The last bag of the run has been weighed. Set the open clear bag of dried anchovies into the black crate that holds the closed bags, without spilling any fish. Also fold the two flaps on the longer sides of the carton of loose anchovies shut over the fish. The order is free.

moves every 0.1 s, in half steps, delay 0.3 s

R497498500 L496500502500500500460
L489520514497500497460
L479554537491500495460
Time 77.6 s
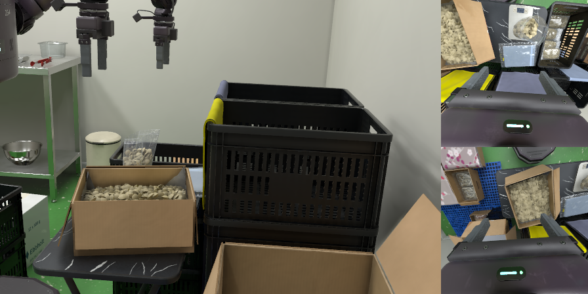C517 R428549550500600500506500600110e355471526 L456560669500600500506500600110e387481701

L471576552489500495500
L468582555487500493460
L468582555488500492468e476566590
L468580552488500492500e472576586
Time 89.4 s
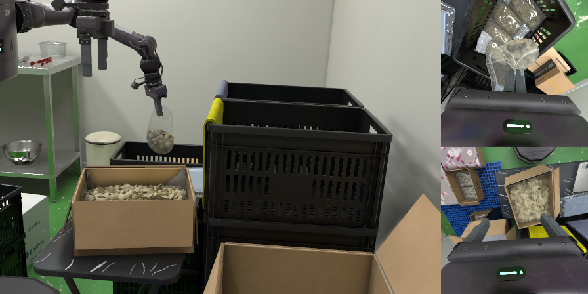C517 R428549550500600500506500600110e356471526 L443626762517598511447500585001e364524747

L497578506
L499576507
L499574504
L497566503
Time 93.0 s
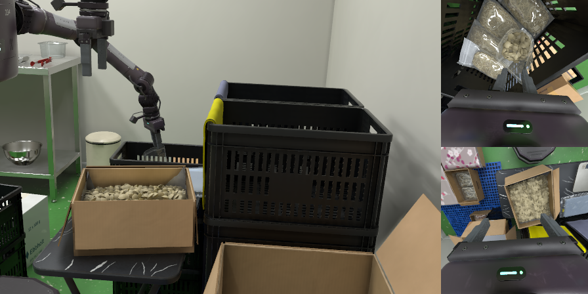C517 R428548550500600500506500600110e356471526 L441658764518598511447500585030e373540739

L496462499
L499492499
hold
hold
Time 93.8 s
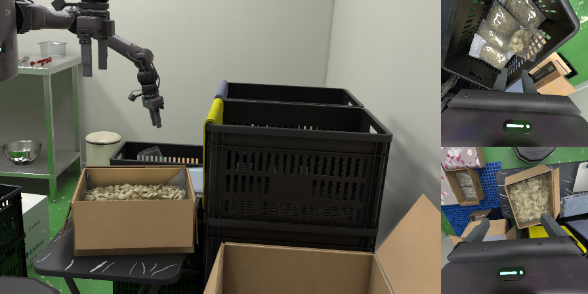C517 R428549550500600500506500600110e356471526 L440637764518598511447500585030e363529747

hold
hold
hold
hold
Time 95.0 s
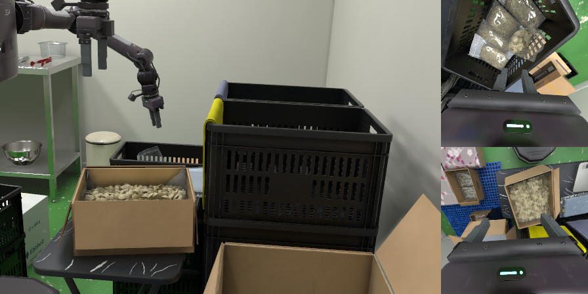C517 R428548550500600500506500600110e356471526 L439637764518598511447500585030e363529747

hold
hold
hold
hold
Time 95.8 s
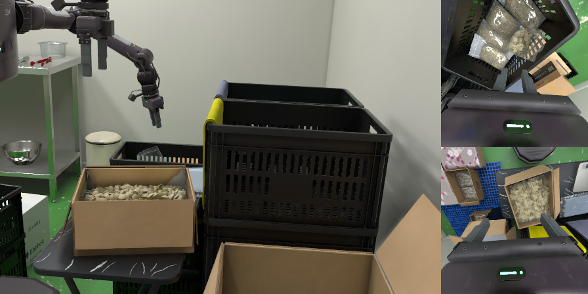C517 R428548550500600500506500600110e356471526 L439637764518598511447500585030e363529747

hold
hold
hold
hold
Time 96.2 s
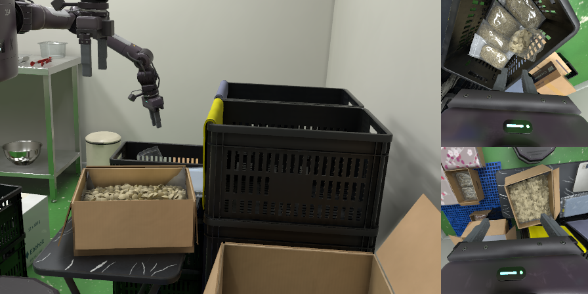C517 R428548550500600500506500600110e356471526 L439637764518598511447500585030e363529747

hold
hold
hold
hold
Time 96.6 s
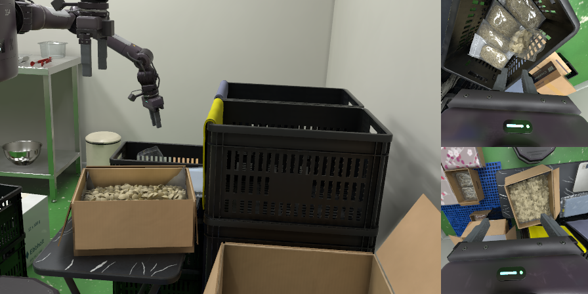C517 R428548550500600500506500600110e356471526 L439637764518598511447500585030e363529747

hold
hold
hold
hold
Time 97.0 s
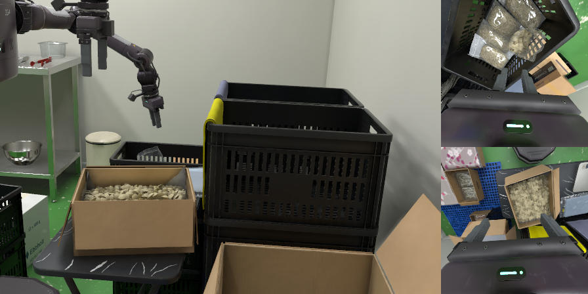C517 R428548550500600500506500600110e356471526 L439637764518598511447500585030e363529747

hold
hold
hold
hold
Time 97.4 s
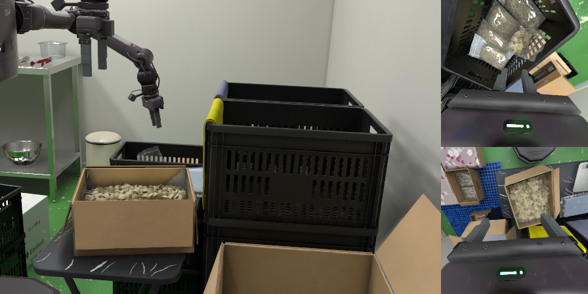C517 R428548550500600500506500600110e356471526 L439637764518598511447500585030e363529747

hold
hold
hold
hold
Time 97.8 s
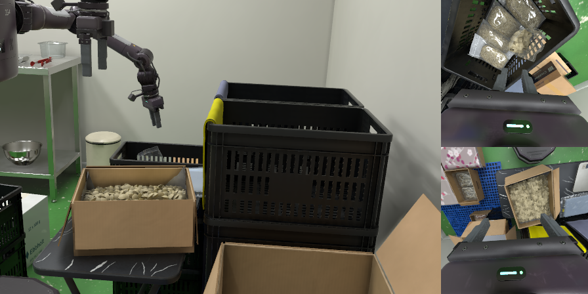C517 R428548550500600500506500600110e356471526 L439637764518598511447500585030e363529747

hold
hold
hold
hold
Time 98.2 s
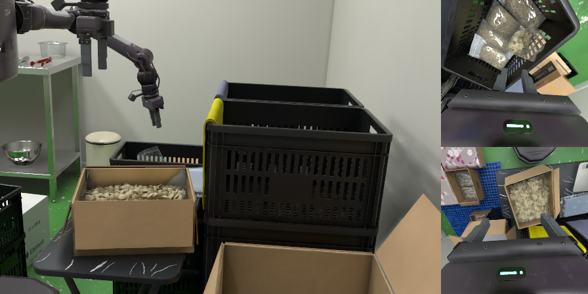C517 R428548550500600500506500600110e356471526 L439637764518598511447500585030e363529747

hold
hold
hold
hold
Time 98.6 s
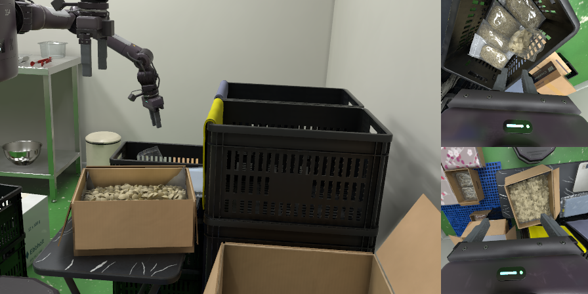C517 R428548550500600500506500600110e356471526 L439637764518598511447500585030e363529747

hold
hold
hold
hold
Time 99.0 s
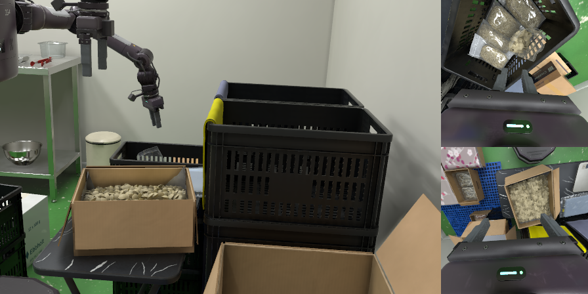C517 R428548550500600500506500600110e356471526 L439637764518598511447500585030e363529747

hold
hold
hold
R494538478500486492500 L483492454500510494540
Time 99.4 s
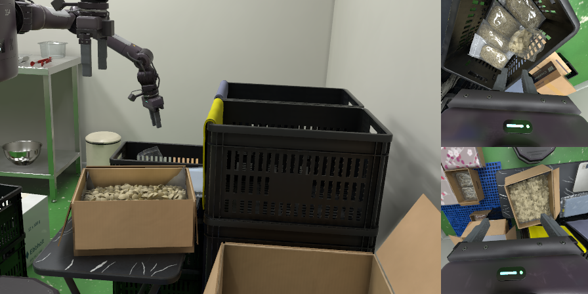C517 R428548550500600500506500600110e356471526 L439637764518598511447500585030e363529747

R492576459498474482500 L469486410500520489540e450486524
R487590449498470479500 L460482394501522487540
R489588451499468477500 L461482392501522487540
R492590456499468477500 L464486395500522486540
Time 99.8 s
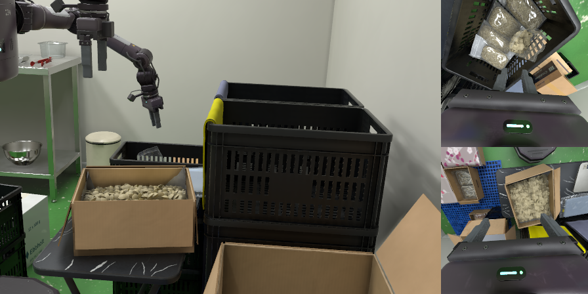C517 R428552549502600500502500600110e354473523 L438637760519598510449501586030e361529748

R493588461498470479500 L466490396498522487540
R492586459498470479500 L464488398500524489540
R492588456498470479500 L466486396500524489540
R490588455498470479500 L463486396498522487500
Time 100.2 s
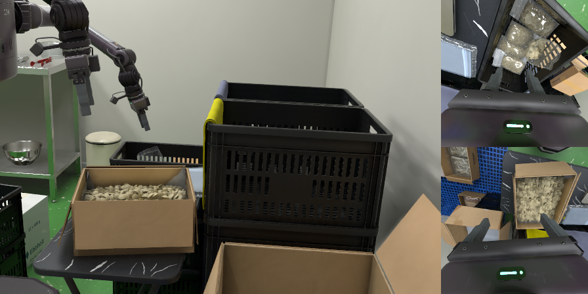C517 R426572538518598501479503598110e346484509 L430633737531595507465505593058e348527753

R489588456498470479500 L463486396500522486500
R489586456498468479500 L461488395501524487500
R490584458498468479500 L464488395500524489500
R490586458498470479500e450582483 L464488395498522487500
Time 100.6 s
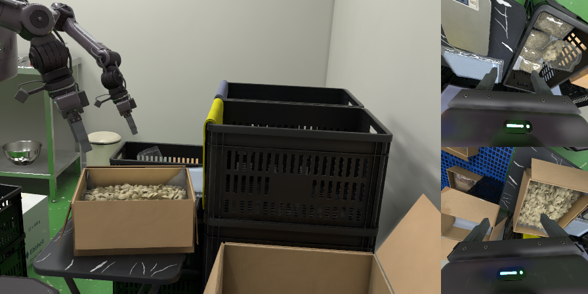C517 R425591529533594505458509590110e338499499 L423631715540592500482507598079e343527754

R490586461498470479500e469558493 L463488396500522486500
R489584468498468479500e479552496 L461486398500522486500
R489582473498468479500e470578500 L463486396498524487500
R493582488498470479500e466606507 L463486396500524489500
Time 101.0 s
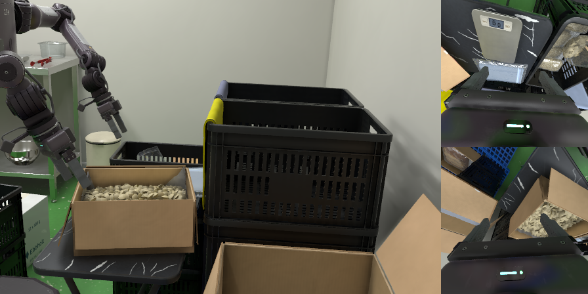C517 R423611520545588513440518578110e326517493 L415628691548588493500508600110e345529753

R496580504497472480500e471614517 L463488396501522487500
R501576523497472480500 L464492401498522487500
R504574537498472482500 L470500406498524487500
R506572547498472482500 L480516419498522487500e555554459
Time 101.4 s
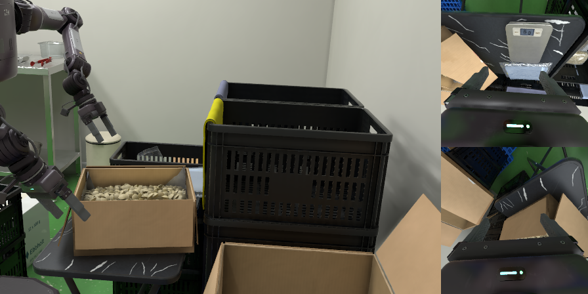C517 R422630514554581524427530562110e320534493 L407625668554583484518507598110e354533750

R506566547498474482500 L491532428498520487500e542568455
R502540530497484489500 L502548439500520489500e534566452
L511560447500520489500e532556451
R497498500 L517568456498518487500e520556456
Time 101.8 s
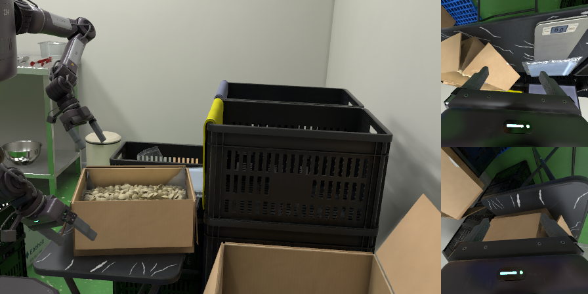C517 R423647521558573535421541545110e318555499 L401626648558577474535505594110e368542742

L514568461500518489500e511552459
L508542477
L503514494500504497500
L500500503
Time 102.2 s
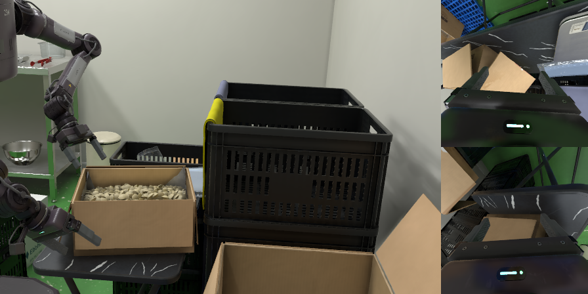C517 R423653525559571539420546539110e320560501 L403639635560572466548501587110e374556731

hold
hold
hold
L500500503
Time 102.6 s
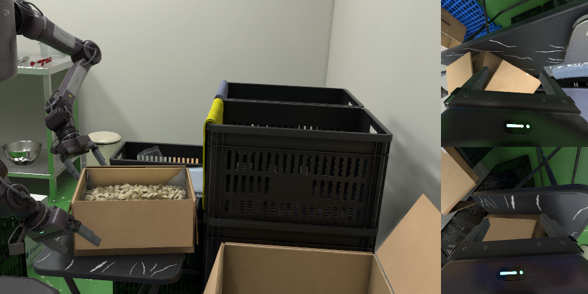C517 R423653525559571538420546539110e319559501 L404644632560571463553499585110e375560728

R497496503 L500502506
hold
hold
hold
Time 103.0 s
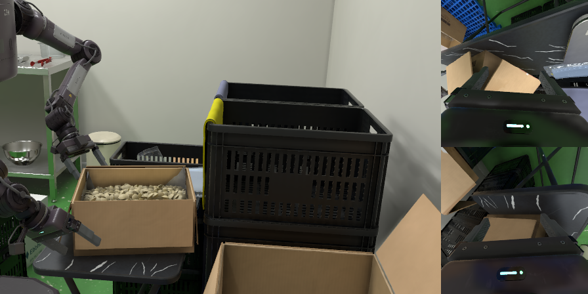C517 R423653525559571538420545539110e319559501 L404644632560571463553500585110e375560728

hold
hold
hold
hold
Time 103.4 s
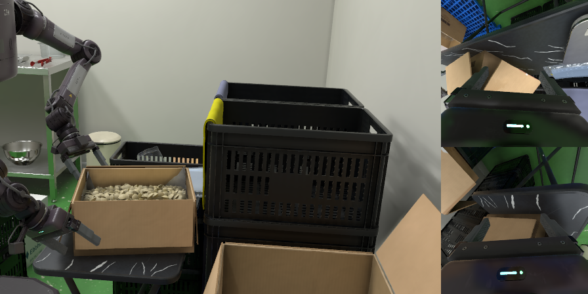C517 R423652525559571538420545539110e319559501 L404644632560571463553500585110e375560728

hold
hold
hold
hold
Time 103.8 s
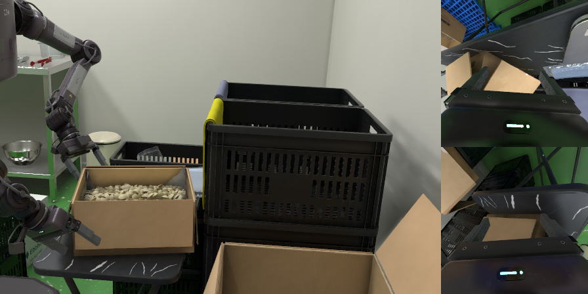C517 R423652525559571538420545539110e319559501 L404645632560571463553499585110e375560728

hold
hold
hold
hold
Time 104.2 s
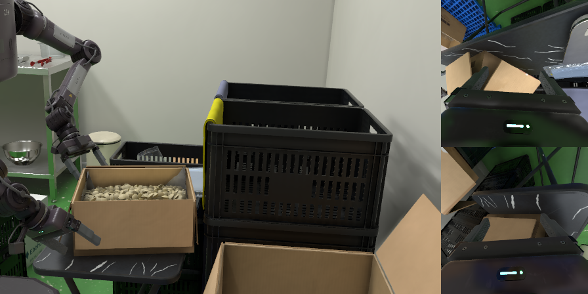C517 R423652525559571538420545539110e319559501 L404645632560571463553499585110e375560728

hold
hold
hold
hold
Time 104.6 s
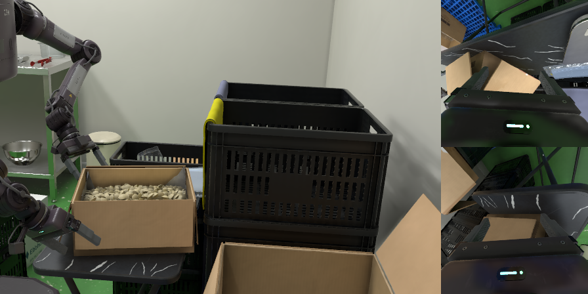C517 R423652525559571538420545539110e319559501 L404645632560571463553499585110e375560728

hold
hold
hold
hold
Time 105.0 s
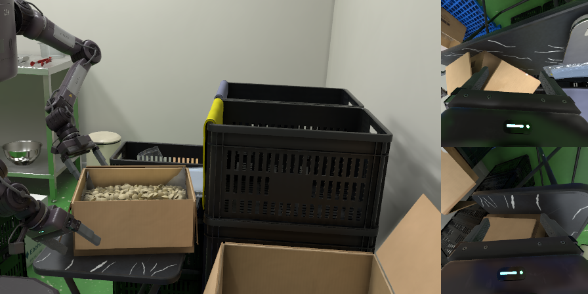C517 R423652525559571538420545539110e319559501 L404645632560571463553499585110e375560728

hold
hold
hold
hold
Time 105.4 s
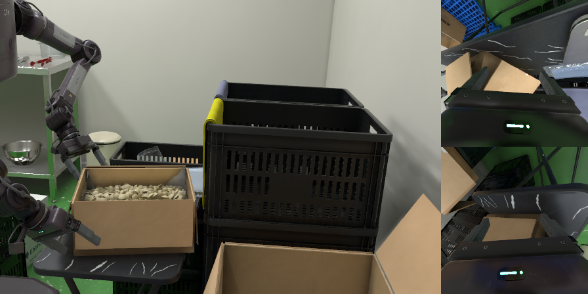C517 R423652525559571538420545539110e319559501 L404645632560571463553499585110e375560728

hold
hold
hold
hold
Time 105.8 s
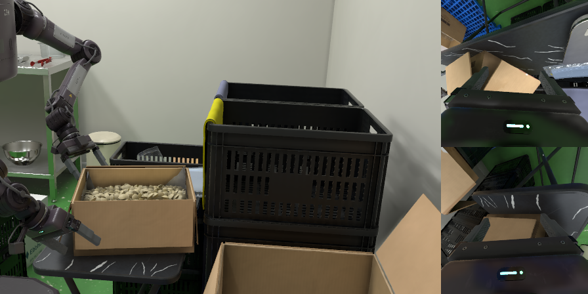C517 R423652525559571538420545539110e319559501 L404645632560571463553499585110e375560728

hold
hold
hold
hold
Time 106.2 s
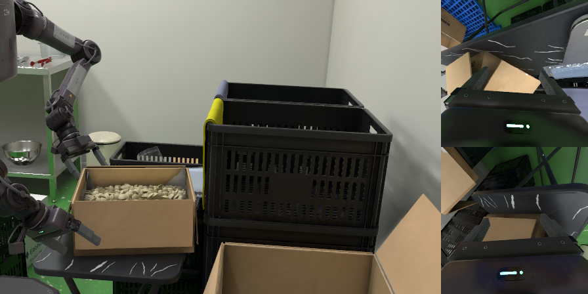C517 R423652525559571538420545539110e319559501 L404645632560571463553499585110e375560728

hold
hold
hold
hold
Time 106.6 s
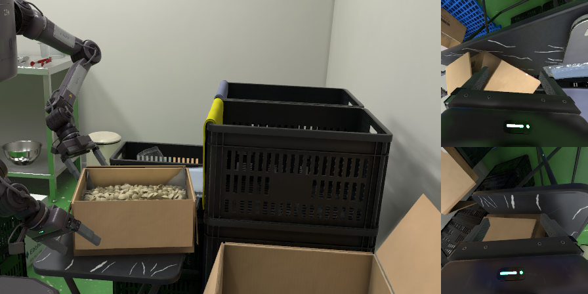C517 R423652525559571538420545539110e319559501 L404645632560571463553499585110e375560728

hold
hold
hold
hold
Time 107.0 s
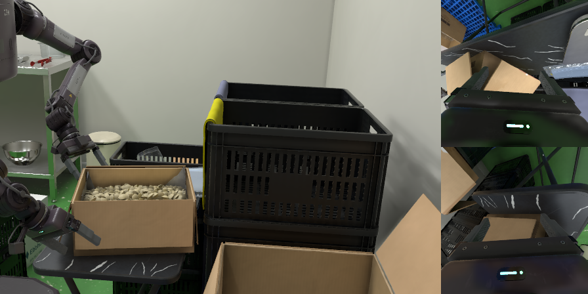C517 R423652525559571538420545539110e319559501 L404645632560571463553499585110e375560728

hold
hold
hold
hold
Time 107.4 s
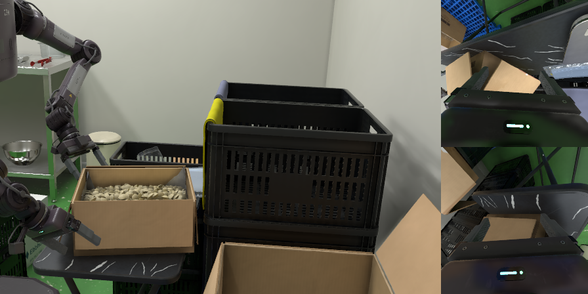C517 R423652525559571538420545539110e319559501 L404645632560571463553499585110e375560728

hold
hold
hold
hold
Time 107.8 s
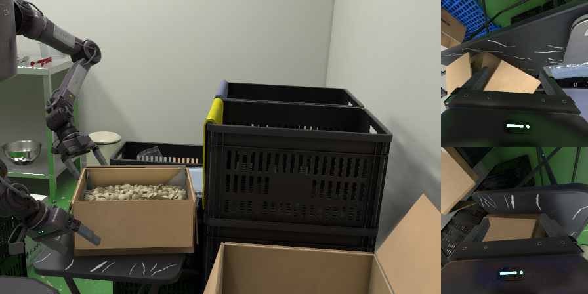C517 R423652525559571538420545539110e319559501 L404645632560571463553499585110e375560728

hold
hold
hold
hold
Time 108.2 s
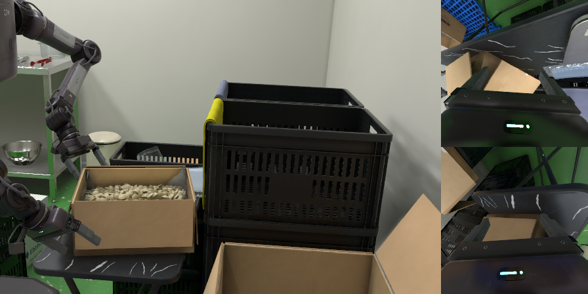C517 R423652525559571538420545539110e319559501 L404645632560571463553499585110e375560728

hold
hold
hold
hold
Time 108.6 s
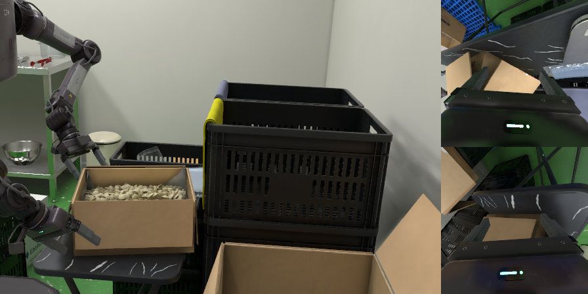C517 R423652525559571538420545539110e319559501 L404645632560571463553499585110e375560728

hold
hold
hold
hold
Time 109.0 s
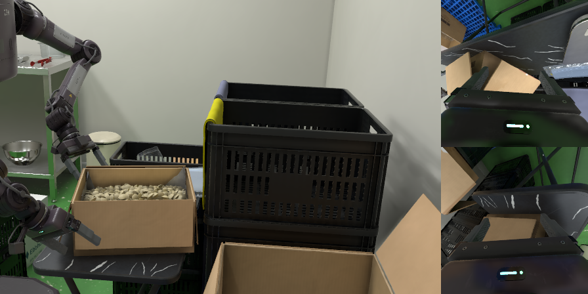C517 R423652525559571538420545539110e319559501 L404645632560571463553499585110e375560728

hold
hold
hold
hold
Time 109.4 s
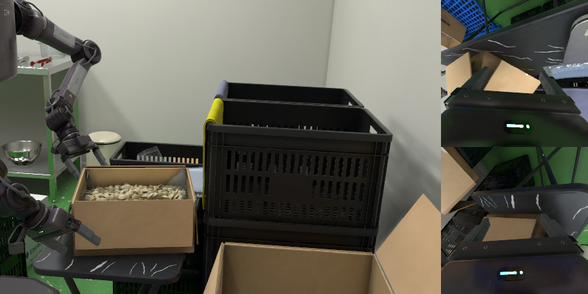C517 R423652525559571538420545539110e319559501 L404645632560571463553499585110e375560728

hold
hold
hold
hold
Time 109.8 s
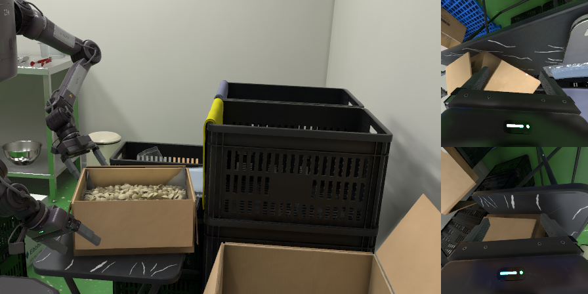C517 R423652525559571538420545539110e319559501 L404645632560571463553499585110e375560728

hold
hold
hold
hold
